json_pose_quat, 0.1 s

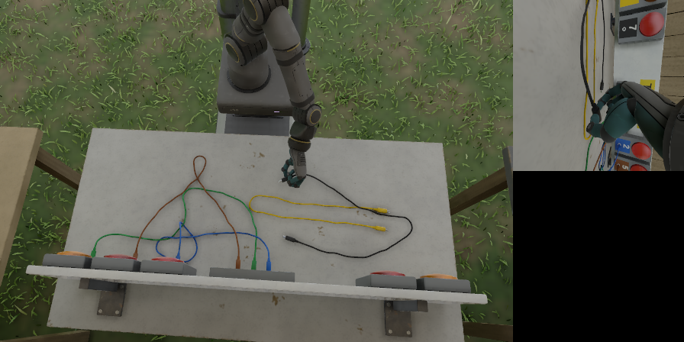R 433 139 45, 29 -54 -79, 91 42 5, 3, tips 15 27 90, 17 48 92, 6 38 53. Base. Camera 788 113 1120, -33 -6 -94, -7 100 -4
{"arm": {"position": [0.433, 0.139, 0.045], "rotation": [0.284, 0.518, 0.792, -0.152], "gripper": 0.003, "thumb": [0.015, 0.027, 0.090], "index": [0.017, 0.048, 0.092], "middle": [0.006, 0.038, 0.053]}, "base": [0.000, 0.000, 0.000]}

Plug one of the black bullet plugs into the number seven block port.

{"arm": {"position": [0.414, 0.132, 0.010], "rotation": [0.281, 0.474, 0.819, -0.159], "gripper": 0.000, "thumb": [0.016, 0.035, 0.087], "index": [0.017, 0.040, 0.087], "middle": [0.006, 0.037, 0.053]}}
